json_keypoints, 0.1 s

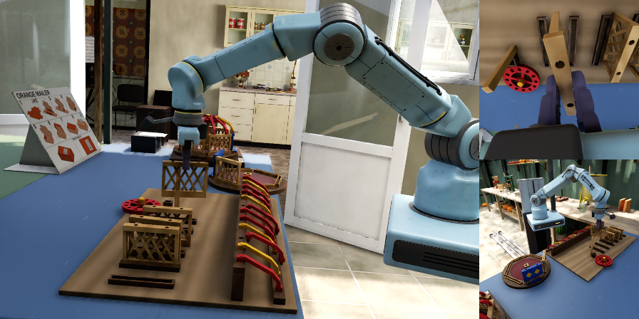R 640 248 171, 1 0 -100, -52 86 0, 14. Base. Camera 188 1093 393, 35 -91 -21, -93 -37 7
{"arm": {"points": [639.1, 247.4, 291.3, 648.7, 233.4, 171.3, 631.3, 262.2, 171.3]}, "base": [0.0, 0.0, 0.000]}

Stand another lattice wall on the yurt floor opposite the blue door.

{"arm": {"points": [630.6, 185.7, 302.3, 636.7, 178.8, 182.2, 624.1, 194.3, 182.4]}, "base": [-0.2, 0.0, 0.000]}
